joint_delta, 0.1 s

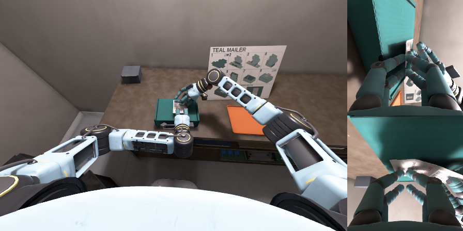R joints 59 26 -65 72 99 -65 -151, 542 1 896, -3 71 -71, -100 -5 -1, 2, tips 18 -9 130, 19 9 130, -19 10 131, -19 -10 131. L joints 45 16 -89 112 -19 -98 -92, 459 -13 897, 90 3 -44, 44 2 90, 0, tips 18 7 130, 19 -5 130, -19 -5 130, -19 7 131. Torso joints 692. Base. Head 4 56. Camera 122 4 1379, 55 3 -83, 6 -100 0

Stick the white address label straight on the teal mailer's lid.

R496496498490500501492511t502494503i500505503m500500500r500500500 L501500502503501498498500t500503500i500497500m500497500r500503500 B500500500
